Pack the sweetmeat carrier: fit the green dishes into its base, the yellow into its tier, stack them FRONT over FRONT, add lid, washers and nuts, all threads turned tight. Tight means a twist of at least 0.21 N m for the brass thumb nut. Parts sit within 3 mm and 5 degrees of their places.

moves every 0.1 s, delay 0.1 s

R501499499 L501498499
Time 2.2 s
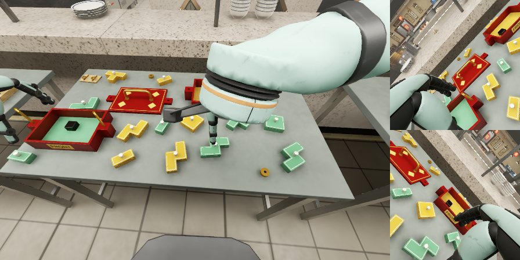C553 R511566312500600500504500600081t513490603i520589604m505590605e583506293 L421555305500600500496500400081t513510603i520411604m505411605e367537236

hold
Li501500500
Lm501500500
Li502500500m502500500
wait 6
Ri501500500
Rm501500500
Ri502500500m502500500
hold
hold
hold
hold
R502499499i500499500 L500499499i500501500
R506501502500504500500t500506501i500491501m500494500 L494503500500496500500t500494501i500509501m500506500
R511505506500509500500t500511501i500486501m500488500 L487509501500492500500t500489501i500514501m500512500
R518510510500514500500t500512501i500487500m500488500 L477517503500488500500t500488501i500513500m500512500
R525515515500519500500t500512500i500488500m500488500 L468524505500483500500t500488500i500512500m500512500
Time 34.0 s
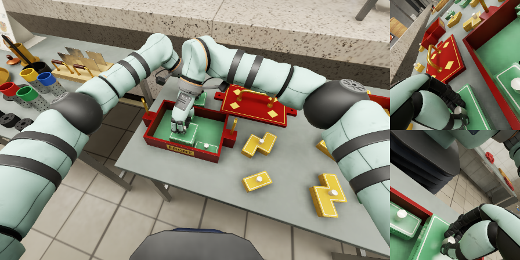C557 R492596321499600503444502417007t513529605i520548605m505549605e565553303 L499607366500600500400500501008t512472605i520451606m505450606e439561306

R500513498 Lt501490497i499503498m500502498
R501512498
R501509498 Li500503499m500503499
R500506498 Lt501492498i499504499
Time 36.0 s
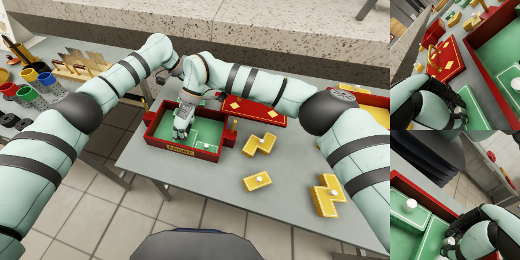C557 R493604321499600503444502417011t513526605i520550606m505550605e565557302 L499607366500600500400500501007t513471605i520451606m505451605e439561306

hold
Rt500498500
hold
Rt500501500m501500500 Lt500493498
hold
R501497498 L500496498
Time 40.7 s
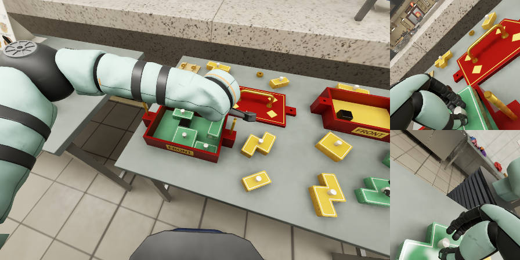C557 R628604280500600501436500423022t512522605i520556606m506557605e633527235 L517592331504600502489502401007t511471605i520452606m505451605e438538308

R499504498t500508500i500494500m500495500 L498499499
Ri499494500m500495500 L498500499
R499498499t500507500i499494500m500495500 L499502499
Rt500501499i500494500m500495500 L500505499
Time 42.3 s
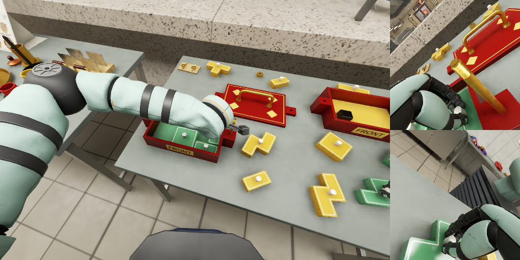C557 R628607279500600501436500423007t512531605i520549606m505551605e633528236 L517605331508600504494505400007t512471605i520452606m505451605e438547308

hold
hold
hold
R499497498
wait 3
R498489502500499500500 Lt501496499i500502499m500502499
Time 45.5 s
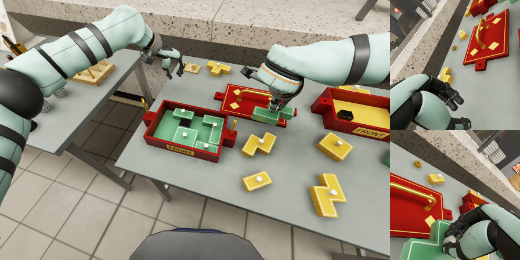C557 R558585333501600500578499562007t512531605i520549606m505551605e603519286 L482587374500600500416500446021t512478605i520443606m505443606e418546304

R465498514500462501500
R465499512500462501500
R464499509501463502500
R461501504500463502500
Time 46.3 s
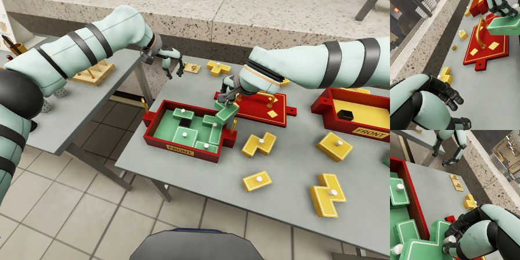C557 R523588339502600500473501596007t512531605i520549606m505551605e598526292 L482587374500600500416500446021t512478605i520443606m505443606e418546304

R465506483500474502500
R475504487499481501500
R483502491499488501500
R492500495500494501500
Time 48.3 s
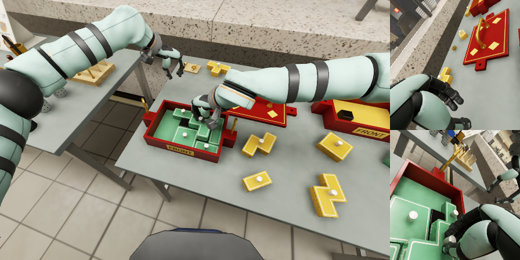C557 R506598332500600499434501575007t512531605i520549606m505551605e591535297 L482587374500600500416500446021t512478605i520443606m505443606e418546304

R500511499
R500508499
R500505498
hold
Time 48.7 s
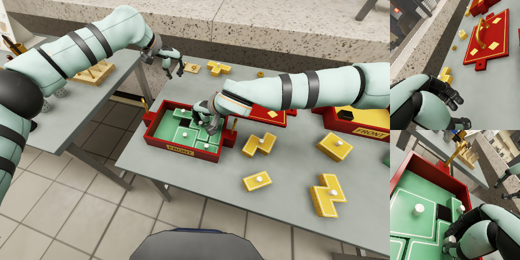C557 R506604332500600499433501575007t512531605i520549606m505551605e590538297 L482587374500600500416500446021t512478605i520443606m505443606e418546304

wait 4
R501499499
hold
R501499499t502508497i499494498m500497499
hold
hold
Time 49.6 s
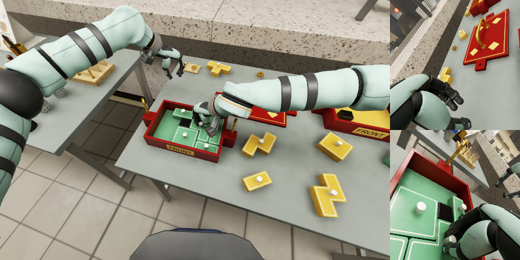C557 R506605332500600499434501575007t512531605i520549606m505551605e591539297 L482587374500600500416500446021t512478605i520443606m505443606e418546304

Rt501506498i499496498
Rt500502500i500499500m500499500
Rt500499500i500501500m500501500
Ri500502500m500502500
Rt500499500i500502500m500502500
Rt500498500i500503500m500503500
Rt500494500i500505500m500505500
Rt501495500i500503500m500504500
Rm500501500
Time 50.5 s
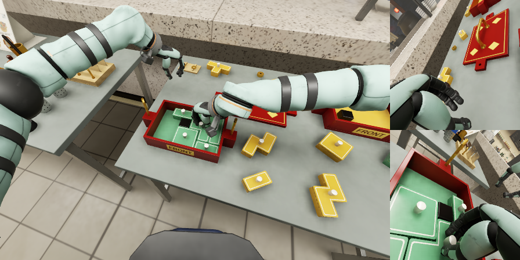C557 R506605332500600499434501575015t512527605i521553605m505554605e591539297 L482587374500600500416500446021t512478605i520443606m505443606e418546304

Rm500499500
Rm500498500
Ri499500500
R500497499
R500490499
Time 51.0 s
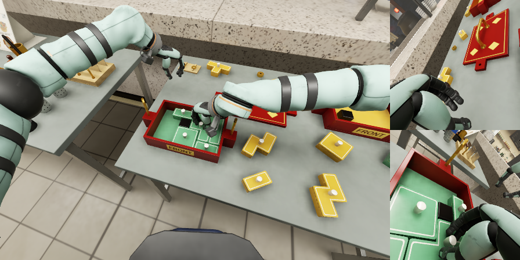C557 R506605332500600499434501575019t513524605i520555606m505555605e591539297 L482587374500600500416500446021t512478605i520443606m505443606e418546304

R502482501501501500500
R513479510501504500500
R524480520500507500500t500498500i500502500m500502500
R531484526500510501500
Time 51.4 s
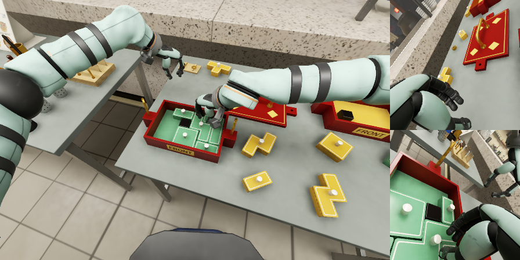C557 R510598335500600500437500577019t513523605i520555606m505555605e593535296 L482587374500600500416500446021t512478605i520443606m505443606e418546304

R532489527501510500500
R526493522501508500500
R517495515501506500500
R508496507
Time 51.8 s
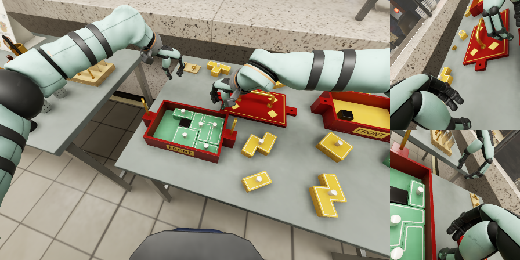C557 R522594346499600500448499585022t513522605i520557606m505556605e598532293 L482587374500600500416500446021t512478605i520443606m505443606e418546304

hold
R500499498
R500499498
hold
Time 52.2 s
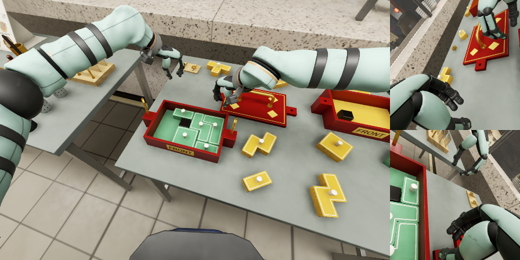C557 R523594347500600501449499586023t513522605i520557606m505556605e599532292 L482587374500600500416500446021t512478605i520443606m505443606e418546304

B499497494
B498491484
B498485473
B497479463
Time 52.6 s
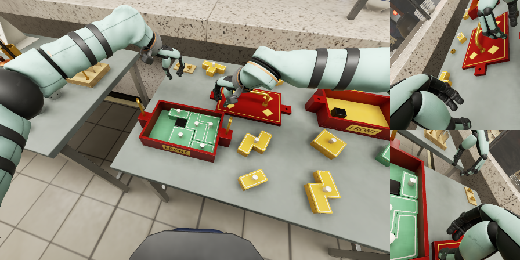C557 R524593347500600501449500586023t513522605i520557606m505556605e599532293 L483587374501600500416501446021t512478605i520444606m505443606e418546303

B495473453
B493469444
B492465436
B491462431
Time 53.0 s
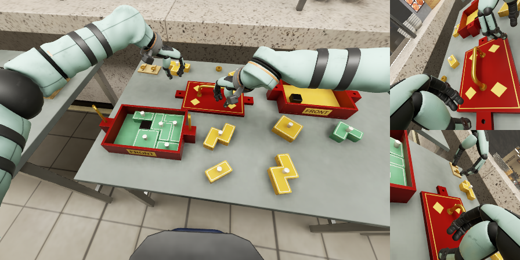C557 R523594347500600501449499586023t513522605i520557606m505556605e595532294 L483587374500600500416500446021t512478605i520443606m505443606e414546302

B491460427
B491458425
B490457423
B490458424
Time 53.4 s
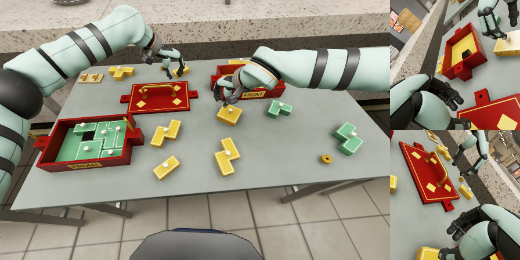C557 R523594347500600501449499586023t513522605i520557606m505556605e599532291 L482587374500600500416500446021t512478605i520443606m505443606e418546303

B491460427
B492462431
B492466437
B493470444
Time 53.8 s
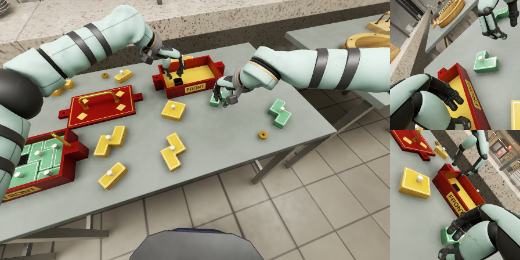C557 R523594347499600501449499586023t513522605i520557606m505556605e594532295 L482587374500600500416500446021t512478605i520443606m505443606e413546302

B495474453
B496479463
B497485474
B499491484
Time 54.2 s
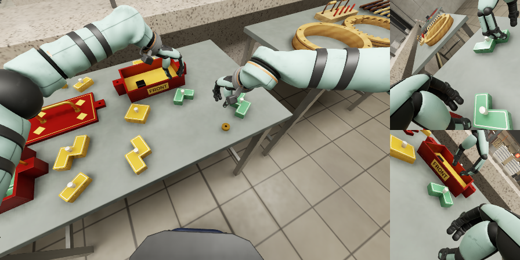C557 R523594347499600501449499586023t513522605i520557606m505556605e598532292 L482587374500600500416500446021t512478605i520443606m505443606e417546304

hold
hold
hold
hold
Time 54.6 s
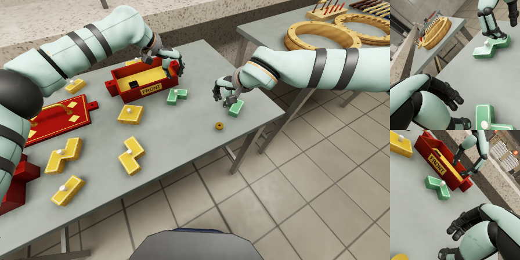C557 R523594347500600501449499586023t513522605i520557606m505556605e599532292 L482587374500600500416500446021t512478605i520443606m505443606e418546304

hold
hold
hold
hold
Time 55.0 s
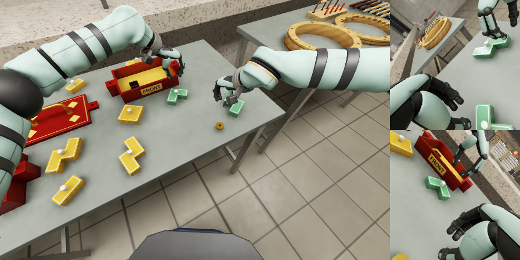C557 R523594347500600501449499586023t513522605i520557606m505556605e599532292 L482587374500600500416500446021t512478605i520443606m505443606e418546304

R504501504500502500500 L499505499
R510503509500503500500 L499513499
R517507516500505500500 L498522499
R523510522500508500500 L498527499
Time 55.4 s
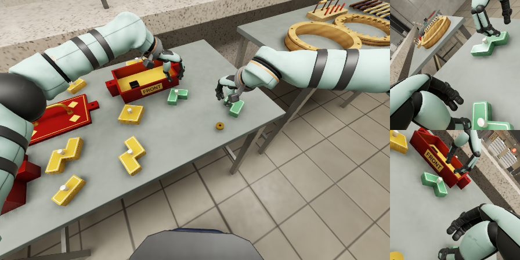C557 R526595351500600500452499588023t513522605i520557606m505556605e599533292 L482592374500600500416500446021t512478605i520443606m505443606e418548304

R525511524500508500500 L499523499
R524510523500508499500 L499516498
R518507517500507499500 L499507498
R512504511501504500500
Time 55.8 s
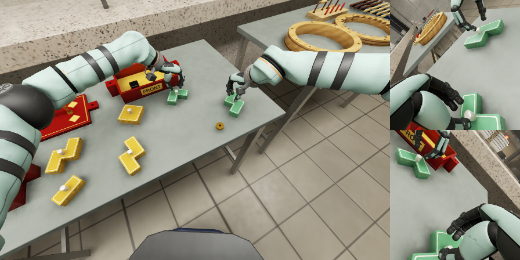C557 R537600361500600499463501593023t513522605i520557606m505556605e600536292 L481601374500600500416500446021t512478605i520443606m505443606e418554303

R506501505501502500500
hold
hold
hold
hold
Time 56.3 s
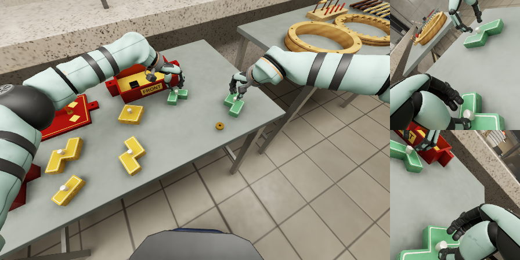C557 R539602363500600500466500594023t513522605i520557606m505556605e600538292 L481601374500600500416500446021t512478605i520443606m505443606e418554303

R500498499
L501498498
hold
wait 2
R500503498 L500504499
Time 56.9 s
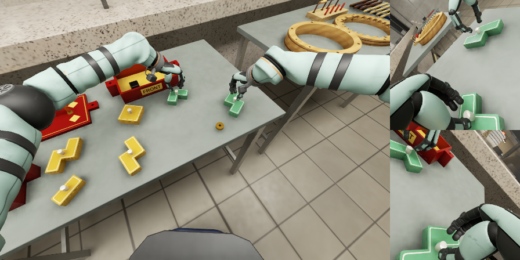C557 R539601363500600500466500594023t513522605i520557606m505556605e600537292 L481601374500600500416500446021t512478605i520443606m505443606e418554303

R500509498 L500509499
R500511499 L500510499
R500509499 L500509499
R500505498 L500505498
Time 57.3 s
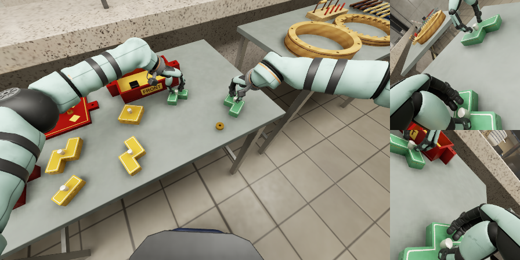C557 R539606363500600500466500594023t513522605i520557606m505556605e600539293 L482606374500600500416500446021t512478605i520443606m505443606e419556303

hold
hold
Rt500505500i500497500m500497500 Lt500496500i500504500m500503500
Rt500507500i500494500m500495500 Lt500494500i500507500m500506500
Rt500507500m500495500 Lt500494500
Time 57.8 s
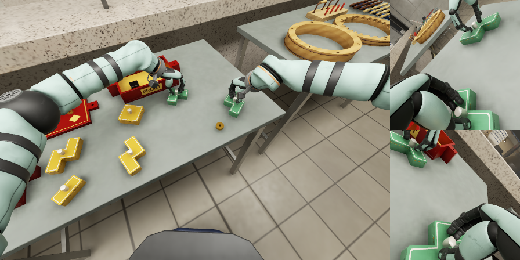C557 R539607363500600500466500594019t513524605i520555606m505555605e600540293 L482607374500600500416500446018t513476605i520445606m505445606e419557303

Rt500506500i500494500m500495500 Lt500494500i500507500m500506500
Rt500506500i500494500m500495500 Lt500495500i500507500m500506500
Rt500500499i500494500m500495500 Lt500500499i500504499m500506499
Rt500505498i500498499m500499499 Lt501495498i499504498m500502498
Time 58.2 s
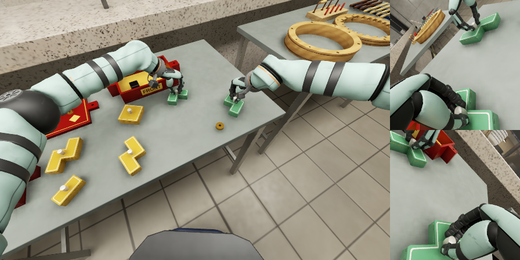C557 R539607363500600500466500594009t513529605i520550606m505550606e600540293 L482607374500600500416500446008t512472605i520451607m505451606e419557303

Rt501510497i499497498m500498498 Lt501490497i499504498m500502498
Rt501511497i499499498 Lt501489497i499503499
Ri499497499m500497499
Rt501508498 Lt501492498
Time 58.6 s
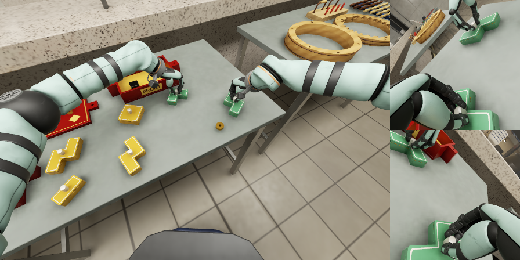C557 R539607363500600500466500594007t513530605i520549605m506550605e600540293 L482607374500600500416500446006t513471605i520453606m505451605e419557303

Ri499495499 Li499505498
hold
R500497499 L500497499500499500500
R500490499 L501490498500497500500
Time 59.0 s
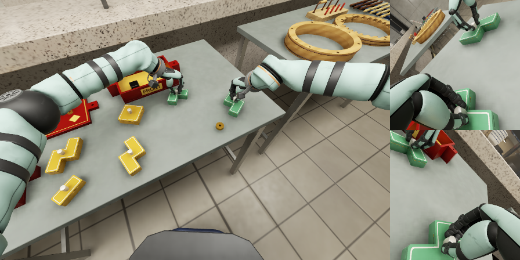C557 R539607363500600500466500594007t513530605i520549606m506550606e600540293 L482607374500600500416500446006t513471605i521453606m505451605e419557303

R500482499t500507498i500496499 L503482497500494500500
R499470498t500506498i500497499 L508479494500485500500
R500461498 L513477491500475500500
R501457498t501507498i499496499 L517476489500469500500
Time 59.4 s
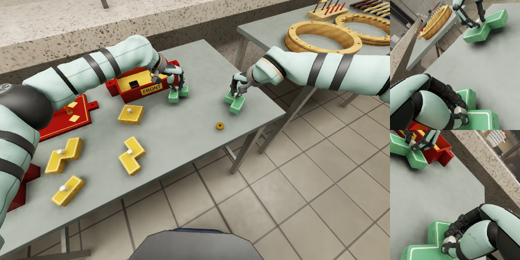C557 R539600363500600500466500594007t513530605i521549606m506550606e600536292 L483601373500600500423500436006t513471605i521453606m505451605e417552303

R500459498t501508498m499496498 L518476489500465500500
R500468498 L518477490500466500500
R500478499i499496498 L517479491500470500500e523477506
R500488499m500496498 L512484493500477499500
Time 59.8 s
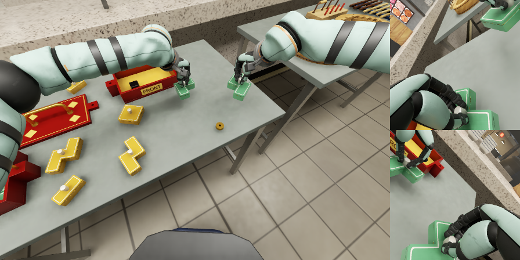C557 R539583363500600500466500594007t513530605i520549606m505550605e601528290 L491592369500600500463500407006t513471605i521453606m505451605e421541305

L508488495500484499500
R499498499 L504493497500492500500
hold
hold
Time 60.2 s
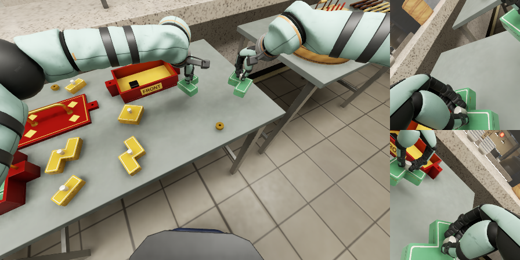C557 R539581363500600500466500594007t513530605i520548605m505550605e601527290 L495587367500600500487500401006t513471605i521453606m505451605e427535306

hold
B500500502
B501500507
B502500514
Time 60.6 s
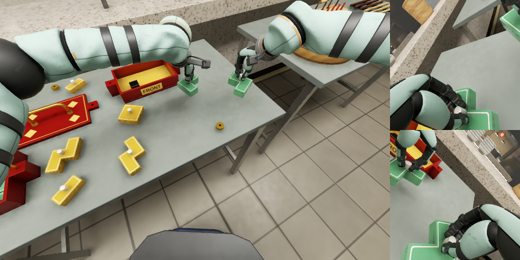C557 R539581363500600500466500594007t513530605i520548605m505550605e601527290 L495587367500600500488500401006t513471605i521453606m505451605e427535306

B502500522
B503499530
B504499538
B504500544
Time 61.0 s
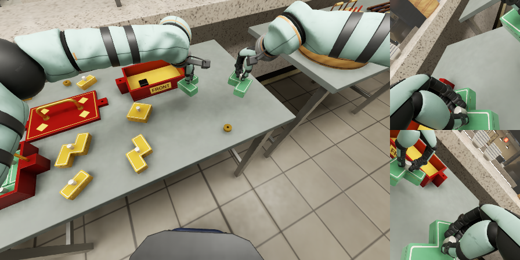C557 R539581363500600500466500594007t513530605i520548605m505550605e601527290 L495587367500600500488500401006t513471605i521453606m505451605e427535306

B505500550
B506499557
B506499563
B506500566
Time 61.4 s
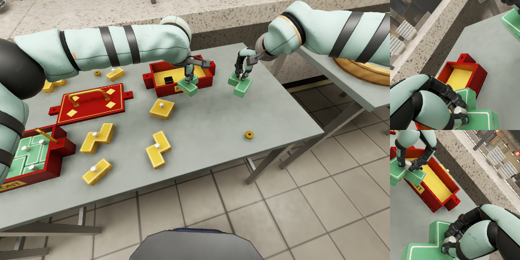C557 R539581363500600500466500594007t513530605i520548605m505550605e601527290 L495587367500600500487500401006t513471605i521453606m505451605e427535306

B507500570
B508500574
B508499577
B508499579
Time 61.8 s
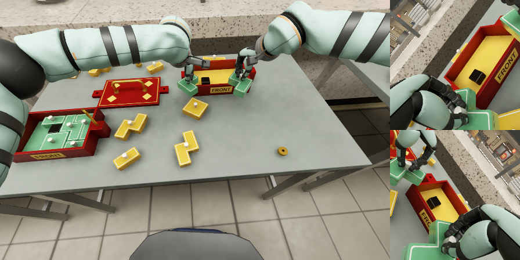C557 R539581363500600500466500594007t513530605i520548605m505550605e601527290 L495587367500600500487500401006t513471605i521453606m505451605e427535306

B508500581
B508500581
B508499581
B508499580
